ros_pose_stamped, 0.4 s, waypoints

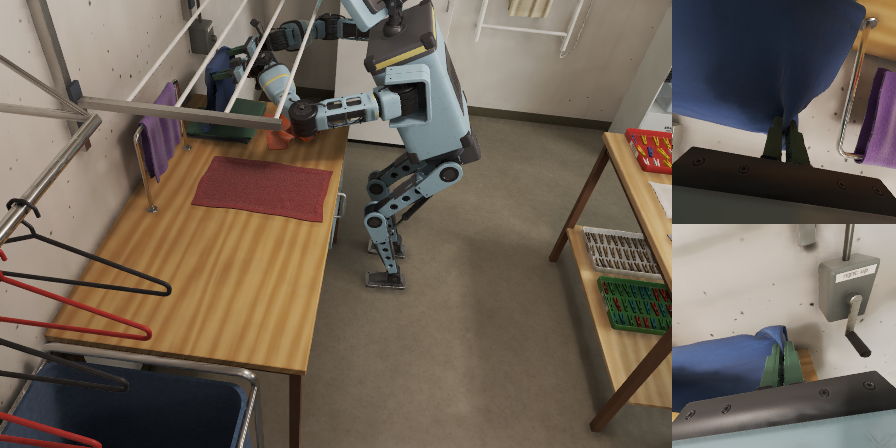R 749 -104 1020, 94 -1 -34, -2 -100 -1, 4. L 752 94 1019, 94 0 -34, 0 100 1, 7. Base. Camera 175 1843 1994, 4 -73 -69, -99 -11 6
right_pose: {position: {x: 0.7490, y: -0.1037, z: 1.0204}, orientation: {x: 0.819, y: -0.009, z: 0.574, w: 0.001}}
right_gripper: {position: 0.0038}
left_pose: {position: {x: 0.7522, y: 0.0938, z: 1.0188}, orientation: {x: 0.005, y: 0.817, z: 0.002, w: 0.576}}
left_gripper: {position: 0.0068}
base: {forward: 0.0000, left: 0.0000, turn_left: 0.000}

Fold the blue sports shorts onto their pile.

right_pose: {position: {x: 0.7199, y: -0.1040, z: 1.0025}, orientation: {x: 0.822, y: -0.014, z: 0.569, w: 0.002}}
right_gripper: {position: 0.0000}
left_pose: {position: {x: 0.7225, y: 0.0941, z: 1.0005}, orientation: {x: 0.006, y: 0.823, z: 0.004, w: 0.568}}
left_gripper: {position: 0.0000}
base: {forward: 0.0001, left: 0.0000, turn_left: 0.000}
